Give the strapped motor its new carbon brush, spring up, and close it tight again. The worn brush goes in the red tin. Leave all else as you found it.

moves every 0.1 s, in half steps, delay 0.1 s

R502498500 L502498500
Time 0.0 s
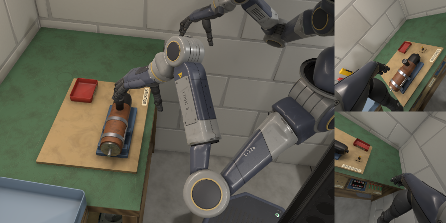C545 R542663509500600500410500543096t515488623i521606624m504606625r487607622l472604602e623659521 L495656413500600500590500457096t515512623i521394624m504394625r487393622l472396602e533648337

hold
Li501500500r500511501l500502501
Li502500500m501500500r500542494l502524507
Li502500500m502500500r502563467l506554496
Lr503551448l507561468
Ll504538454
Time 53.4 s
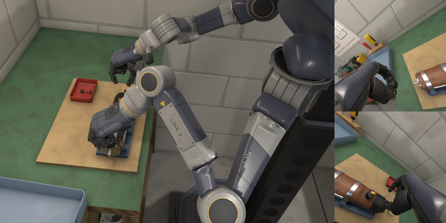C545 R479671454494600501401494515016t515526624i515568626m507544568r490541560l478540554e534656513 L477668388500600500599500516021t515473624i523436625m506437625r490457556l478458551e541655333

R521488610m500501503l501499504e562514566 L506504613500486500500t502474491i498512496m500513494e420490579
R521486608m500500502r500499504e565512560 L505504611500486500500t502472490i498514496m500514494e428488588
R519486606e570510553 L503504609500486502500e436486597
R519488608r500500501e571508546 L503504611500484502500e445486601
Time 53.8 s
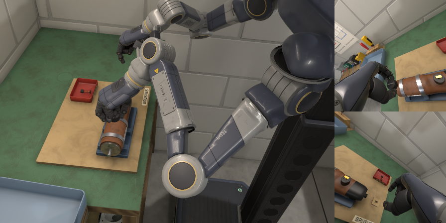C545 R483668478494600501401494515017t515525624i515570626m507544572r490540565l479539559e548660527 L477669413500600499596500527021t515473624i523436625m506437625r490457556l478458551e524653350

R519488608m500500502e570508542 L503504611500484500500t502473490i498512495m500513494e454484606
R521488606e569506535 L504508605502486500500t502476492i498511496m500511495e467484601
R518488600e564502527 L504520582502490502500t502478493i498510497m500510496
R516488591e552500521 L503530554500492502500t502479493i498509497
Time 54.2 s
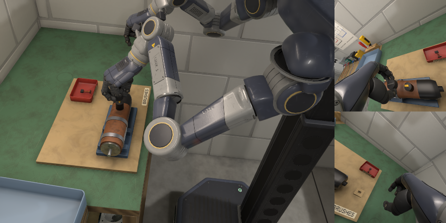C545 R487666502494600501401494515017t515525624i515570626m507544574r490540566l479539559e564662537 L477671436500600500593500538021t515473624i524436625m507437625r490457556l478458551e514649372

R514490567e537500514 L503532526500494500500
R509494541e522498508 L501524506502496500500t501483495i498508498m499508497
R505496517 Lt501485496i499507498m500507497
R503498504 Lt501484495i499508498m500508497
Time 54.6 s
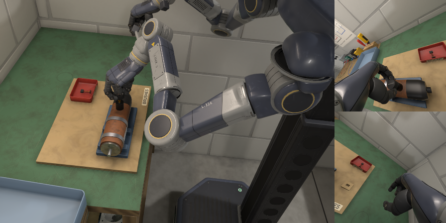C545 R490664515494600501401494515017t515525624i515570626m507544574r490540566l479539559e574662540 L477677441500600500591500542022t515473624i523435625m506437625r490457556l478458551e514651379

L504500497
Lt501482494i498509497m500510496
Lt501480494i498510497
L502498498
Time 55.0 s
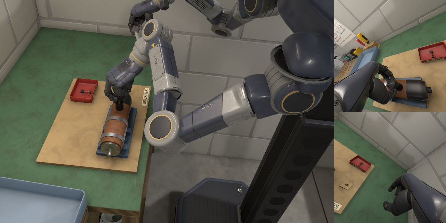C545 R490664515494600501401494515017t515525624i515570626m507544574r490540566l479539559e574662540 L478677441500600500591500541022t515473624i523435625m507437625r490457556l478458551e514651379

R501498496 L501498496
R501498494 L501498494
Lt502480494
hold
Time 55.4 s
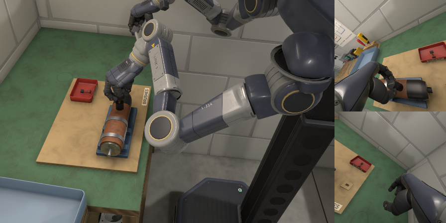C545 R489664515494600501401494515017t515525624i515570626m507544574r490540566l479539559e573662540 L477677441500600500591500541022t515473624i523435625m507437625r490457556l478458551e514651379

hold
hold
L502500498
L501504496
L501506496
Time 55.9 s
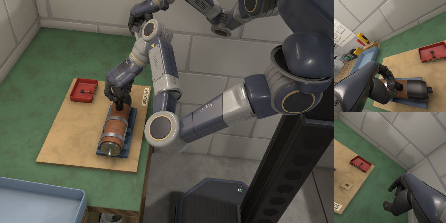C545 R489664515494600501401494515017t515525624i515570626m507544574r490540566l479539559e573662540 L477677441500600500591500541022t515473624i523435625m507437625r490457556l478458551e514651379

L502508498
L502508498
L502508498
L502508498
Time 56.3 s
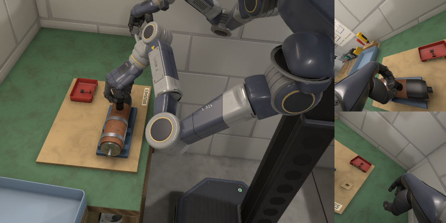C545 R489664515494600501401494515017t515525624i515570626m507544574r490540566l479539559e573662540 L477679441500600500591500541022t515473624i523435625m507437625r490457556l478458551e515652378

L502506498
hold
L504500497
hold
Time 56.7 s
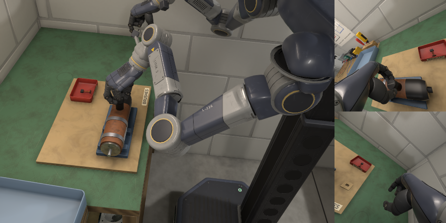C545 R489664515494600501401494515017t515525624i515570626m507544574r490540566l479539559e573662540 L477680441500600500591500541022t516473624i523436625m507437625r490457556l478458551e515653378

hold
L504500497500504500500t501478493m499511496
L504500497500518500500t502475491i498512496m499512495
L502500498500554498500t502472490i498513496m499514494
L502500498500588498500t502471489i498514495e513498414
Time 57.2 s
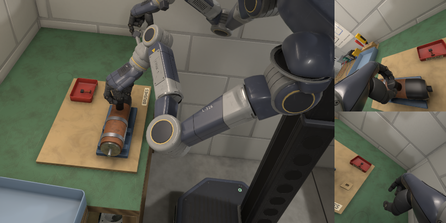C545 R489664515494600501401494515017t515525624i515570626m507544574r490540566l479539559e573662540 L477680441499600500593501536021t516473624i523435625m507437625r490457556l478458551e516653377

L504500497502604500500
L504500497502608500500
L504500497500606500500t501473490e521486421
L506500497500604500500t500475491i498513496m499513495
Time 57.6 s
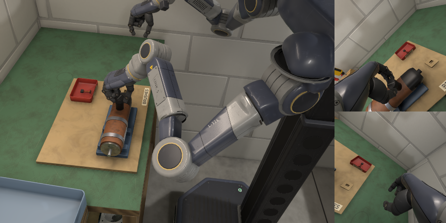C545 R489664515494600501401494515017t515525624i515570626m507544574r490540566l479539559e573662540 L477681441500600500594500465021t517472624i524435625m507437625r490457556l478458551e520653358

L506500497500600498500t500476492m499512495
L506500497502596498500t500477492i498512496
L503500495502596498500t500478493
L503500495500598498500t501479493i498512497
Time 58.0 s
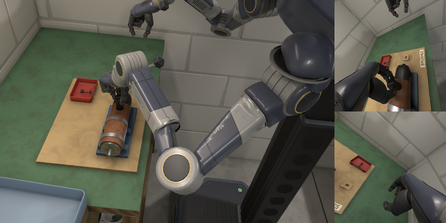C545 R489664515494600501401494515017t515525624i515570626m507544574r490540566l479539559e573662540 L477681441500600499545500411021t516472624i524435625m506437625r490457556l478458551e521648349

L503500495500602498500
L503500495500606498500
L505500495500608500500e453458579
L505500495500608500500t500480493m500512495
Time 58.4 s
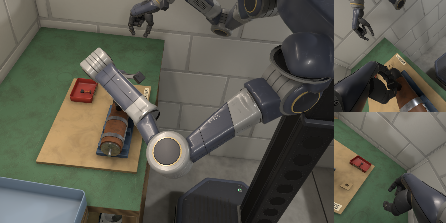C545 R489664515494600501401494515017t515525624i515570626m507544574r490540566l479539559e573662540 L477681441500600500461500408021t515472624i523435625m505437625r490457556l478458551e511640362

L503498495498592498500t500488497i499506498m500507498
L504496497498554498500t500499500i500501500m500501500
L504498497498502500500t501501500i500498500m500499500e497492507
L504498497498444500500t501501500i500497500m500497500e515518447
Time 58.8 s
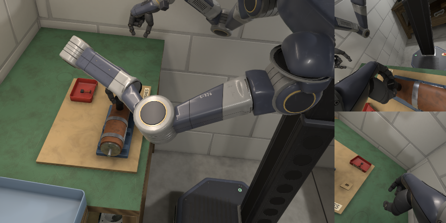C545 R489664515494600501401494515017t515525624i515570626m507544574r490540566l479539559e573662540 L477680441500600501420501440023t515473624i523435625m505437625r490457556l478458551e507635374

L503498495500404500500t500502499i500496500m500496500
L503498495500390500500t501502500i500496500m500496500
L502498500500390500500i500498500e543534423
L502498502502396502500
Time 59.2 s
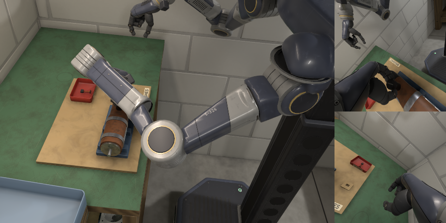C545 R489664514494600501401494515017t515525624i515570626m507544574r490540566l479539559e573662540 L477680440500600499467499406030t515476624i523431625m505431626r490457556l478458551e513642359

L502498502502402502500t500501500e536528459
L502498502502406500500m500499500r500501502l500501501
L502498500500408500500r500502504l500502504
L502498500500406500500t499500500m501499500r500503505l501503504
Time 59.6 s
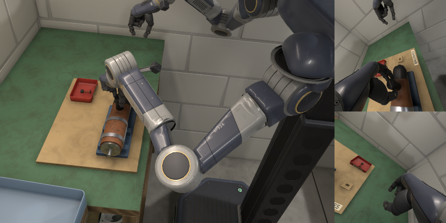C545 R489664515494600501401494515017t515525624i515570626m507544574r490540566l479539559e573662540 L477680441500600500548500412032t516477624i523430625m505430626r490458557l478458551e521648349

L502498500500402502500r500501506l501502505
L502500500500398500500r500500503l500500503
L502498500500392500500r500500502l500500503
L502498500498390500500r500500502e468502597
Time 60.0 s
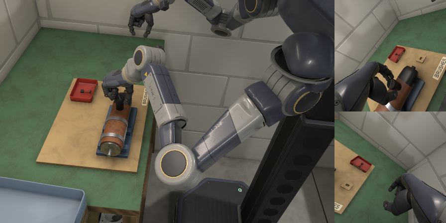C545 R489664515494600501401494515017t515525624i515570626m507544574r490540566l479539559e573662540 L477680441500600501591500458032t515477624i523430625m506430626r490459562l478461556e520651356

L502500500498388500500l501501502
L502500500498410500500t500496500i500504500m500506499r500500503l501500502
L504500499498450498500
L504500497498482498500t500496500i500504500m500505500
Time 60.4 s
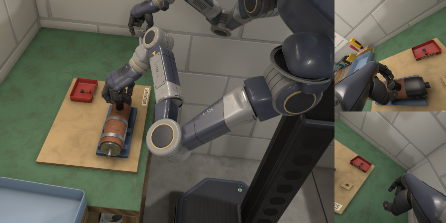C545 R489664515494600501401494515017t515525624i515570626m507544574r490540566l479539559e573662540 L477680441499600501594500533031t515477624i523431625m506431625r490460565l479461559e515653376

R503498495 L503498495498502500500t500496500i500504500m500499500
L504498497498532500500t501494499i500502500m500503499e500494467
L502500498500574500500t501483495i499507497m500509496r500500497l500500498
L502500498500600498500t502473490i498513495m499514494e518496404
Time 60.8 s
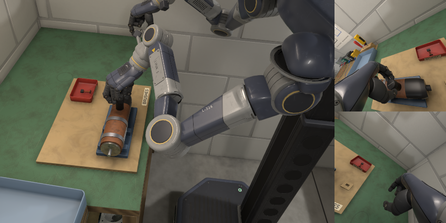C545 R489664515494600501401494515017t515525624i515570626m507544574r490540566l479539559e573662540 L477680441500600500595500531025t515474624i524434626m506433625r490460566l479461560e515652375

L503500495500608500500t502471489i498514495m499514494r500500497l501500497
L502498498500608500500i498514496m499515494r500500497e523490413
L502498498502606500500i498515496r500500497l501499497
L502498498502602500500t500473490m500514495r500500497
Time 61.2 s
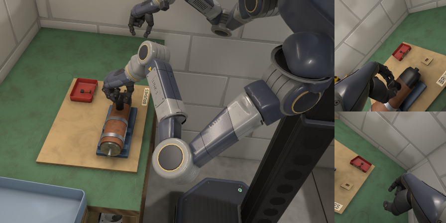C545 R490664515494600501401494515017t515525624i515570626m507544574r490540566l479539559e574662540 L478680441500600499590499456021t517471624i523435625m505435624r490460562l479461557e519651356

L502498498502598500500r500500497l500500498
L502498498502596500500l500500498e486468490
L502498498502598500500t499473489i498514495r500499497l500500498
L502500498502600500500t499475491i498513496m501513495l500499498e469472532
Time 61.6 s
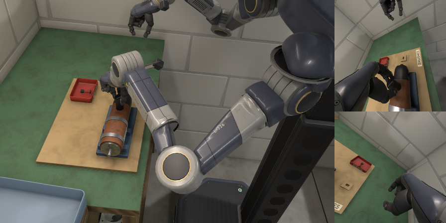C545 R489664515494600501401494515017t515525624i515570626m507544574r490540566l479539559e573662540 L477680441500600499536499407021t517471624i523435625m505435625r490460559l479460554e520646349

L502500500500602498500t498475491m501512495
L502498500500606498500t499476491r499499499l500499499
L502498500502610498500t499476491i499512496l500499499e453458593
L502498500502606500500t499481494i499510497m500510496e458446597
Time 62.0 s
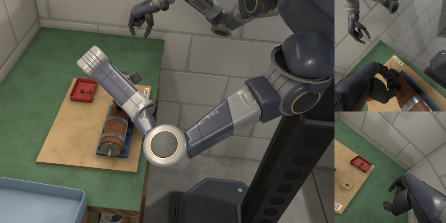C545 R490664515494600501401494515017t515525624i515570626m507544574r490540566l479539559e573662540 L477680441500600499462499408021t516471624i523435625m506435625r490459557l479459552e512639360

L502498500500572502500t500492498i499504499m500504499r501500500
L504498499500530500500t500501500i499499500m500499500l500501501
L504500499500472500500t500501500i499497500m500498500
L502500498500420502500t500502500i500496500m500496500e525530421
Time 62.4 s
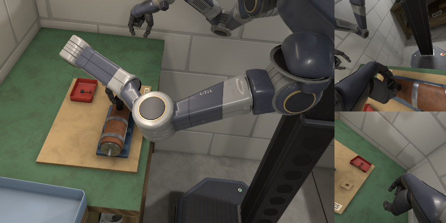C545 R489664515494600501401494515017t515525624i515570626m507544574r490540566l479539559e573662540 L477680441500600500420500440024t516473624i523435625m506435625r491458557l478459551e506632373

L501500496500394502500t500502499i500496500m500496500
L504498497500388500500e543532409
L504498499502394500500t500502500i500499500r499501502l501500502
L502498502502400502500r500503503l501501504
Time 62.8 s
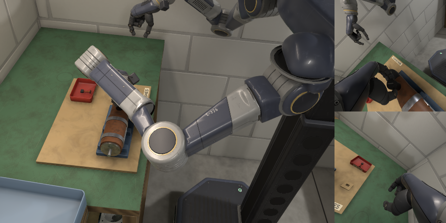C545 R490664514494600501401494515017t515525624i515570626m507544574r490540566l479539559e574662540 L477681441500600499477499403031t516476624i523430625m507430625r491458557l478459552e513639355

L502498502502406502500r499501505l500501503
L502498500502410500500t499500500
L502498500500410500500r500500503l500500502
L502498500500408500500r500500502
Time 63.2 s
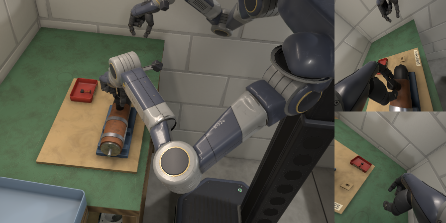C545 R490664515494600501401494515017t515525624i515570626m507544574r490540566l479539559e574662540 L477680441500600500547500412032t516477624i523430625m507430625r490460561l478460556e519641347

L502498500500404500500r500500502
L502500500500398500500r500500502l500500502
L502500500498392500500r500500502
L502500500498390500500r500500502e471508602
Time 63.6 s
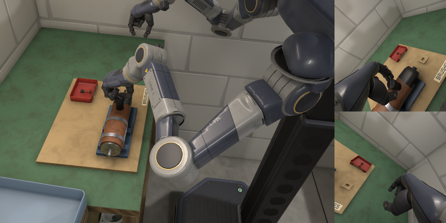C545 R490664515494600501401494515017t515525624i515570626m507544574r490540566l479539559e573662540 L477680441500600501593500464032t515477624i523430625m507430625r490460564l478460558e517646355

L502500500498392500500t500499500i501502500m500502500l501500501
L502498498498422500500t500496500i501504500m500505500
L504500497498460500500i500504500
L503500495498484498500t500496500i500504500m500505500
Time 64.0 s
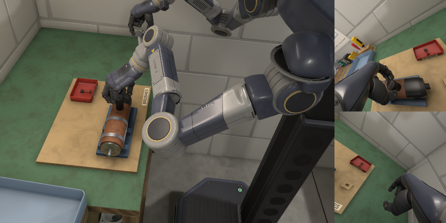C545 R489664515494600501401494515017t515525624i515570626m507544574r490540566l479539559e573662540 L477680441500600501594500535029t515476624i524432625m507432625r490460566l479461559e513648374

Lt500500501i500503500m499500500
Lt501492498i499504499m499505498r500500499
Lt502480494i498509497m499510496r500500497l500500497
Lt502476491i498511496m500512495
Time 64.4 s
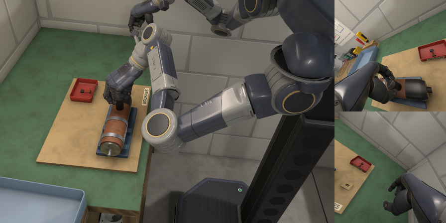C545 R489664515494600501401494515017t515525624i515570626m507544574r490540566l479539559e573662540 L477680441500600500591500542025t515474624i524435625m506434625r490460566l479461559e512648377

L502498498500504500500t501481494i499510497m500509496r500500497
L502498498500514500500t501480494i499512497m500511496r500500497l501499498
L502498498500546500500t501479494l501499498e502494453
L502498498500582500500t501478493r500500497l501499498
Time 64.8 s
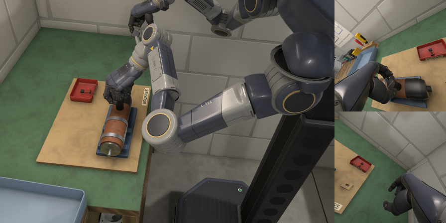C545 R490664515494600501401494515017t515525624i515570626m507544574r490540566l479539559e573662540 L477680441500600499594500533021t515472624i524435625m506435625r490460562l479460556e513647372

L502500498502602500500m500511496r500500497l500500498e519490399
L504500497502606500500t502474491i497512496m500512495l500500498
L504500497500606500500t503472489i497514495m500513494r500499498l500500498
L504500499500604500500r500499498l500499498e519472432
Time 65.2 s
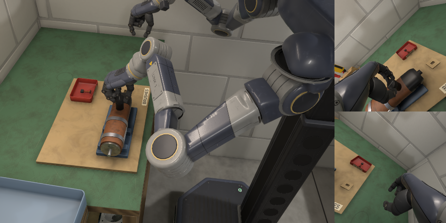C545 R490664515494600501401494515017t515525624i515570626m507544574r490540566l479539559e573662540 L477680441500600499595500470021t515472624i524436625m506435625r490460559l479460553e516646357

L504500497502598500500t503473490e507460448
L502498498502590500500r499499499
L502498498502586498500t502474491i498514495m499513495
L502498498502588498500t502476491i498513495r500498499
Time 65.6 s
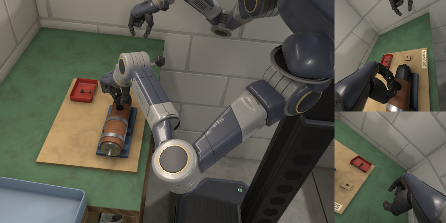C545 R489664515494600501401494515017t515525624i515570626m507544574r490540566l479539559e573662540 L477680441499600499550500414021t515471624i524436625m506435625r490459557l479459551e518639346

L502500500502590500500t502477492i498513496m500512496
L502500500500596500500t502478492i498512496
L502498500500602500500m500511496e460478574
L502500500500606498500t501478493r499499500
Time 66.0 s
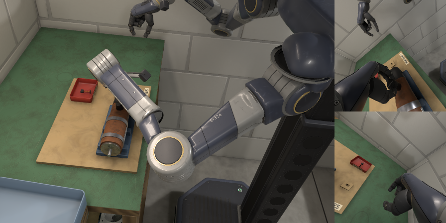C545 R490664514494600501401494515017t515525624i515570626m507544574r490540566l479539559e573662540 L477680441499600500485500401021t515471624i524435625m506435625r490458556l478459551e514638353

L504500499500606500500t501482494i498510497m500510496e459458601
L504498499500576500500t500492498i499504499m500504499r500500499
L504498499500536500500t501500500i500499500m500499500r501501500
L504500497500478502500t500501500i500498500m500498500e504502477
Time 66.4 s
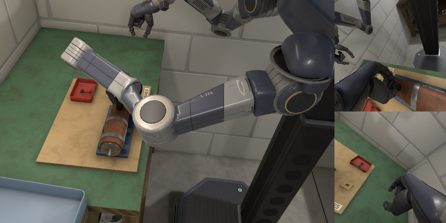C545 R489664515494600501401494515017t515525624i515570626m507544574r490540566l479539559e573662540 L477681441500600500424501435022t515472624i524436625m506435625r490457556l478459551e506631371

L504500497498424502500t500502500i500497500m500496500
L503500495500396500500t500503499i500496500m500495500
L501498496502390500500e539522408
L502498498500396500500t500502500r500500502l500501501
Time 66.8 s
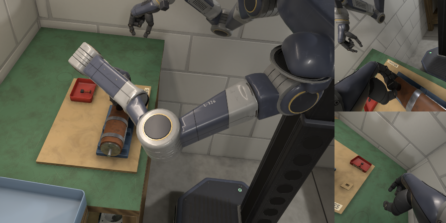C545 R490664515494600501401494515017t515525624i515570626m507544574r490540566l479539559e574662540 L477681441500600499458499409029t515476624i524432625m506431625r491458556l478459551e510635359

L502498500500404502500r499501504l500501503
L502498502502410502500t500500501l500501503e522504464
L502498502502414500500r499501506l501501506
L504500499500418500500
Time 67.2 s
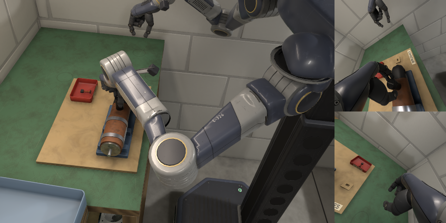C545 R490664515494600501401494515017t515525624i515570626m507544574r490540566l479539559e573662540 L477681441500600499530499405033t515478624i524430625m506429625r490459560l478460554e516636346

L502498500500416502500i499499500r500501505l500501504
L502498500500412502500r500500502
L500498500500406500500r500500502
L500498500500398500500e473516576
